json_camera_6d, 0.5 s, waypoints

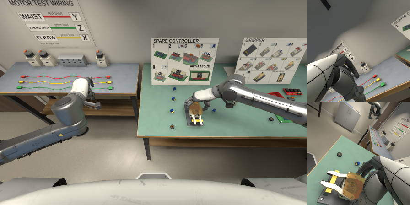R 243 33 722, 3 58 81, -97 -19 17, 67, tips 12 9 134, 26 93 135, 7 93 135, -11 47 60. L -307 -64 641, -9 9 99, 16 98 -8, 12, tips 16 -31 122, 18 -72 123, 6 -47 80, -11 -44 71. Base. Head 0 55. Camera 1531, 0 -57 -82
{"right": {"position": [0.243, 0.033, 0.722], "rotation": [-0.252, 0.793, -0.555, -0.967, -0.189, 0.169], "gripper": 0.067, "thumb": [0.012, 0.009, 0.134], "index": [0.026, 0.093, 0.135], "middle": [0.007, 0.093, 0.135], "ring": [-0.011, 0.047, 0.060]}, "left": {"position": [-0.307, -0.064, 0.641], "rotation": [0.984, -0.147, 0.102, 0.155, 0.985, -0.078], "gripper": 0.012, "thumb": [0.016, -0.031, 0.122], "index": [0.018, -0.072, 0.123], "middle": [0.006, -0.047, 0.080], "ring": [-0.011, -0.044, 0.071]}, "base": [0.000, 0.000, 0.000], "head": [0.001, 0.959]}

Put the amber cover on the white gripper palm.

{"right": {"position": [0.243, 0.037, 0.728], "rotation": [-0.252, 0.793, -0.555, -0.967, -0.189, 0.170], "gripper": 0.053, "thumb": [0.013, 0.024, 0.133], "index": [0.025, 0.086, 0.135], "middle": [0.007, 0.086, 0.134], "ring": [-0.011, 0.047, 0.060]}, "left": {"position": [-0.308, -0.064, 0.641], "rotation": [0.984, -0.147, 0.102, 0.155, 0.985, -0.077], "gripper": 0.012, "thumb": [0.017, -0.031, 0.122], "index": [0.018, -0.071, 0.123], "middle": [0.006, -0.047, 0.080], "ring": [-0.011, -0.044, 0.071]}, "base": [0.000, 0.000, 0.000], "head": [0.003, 0.959]}
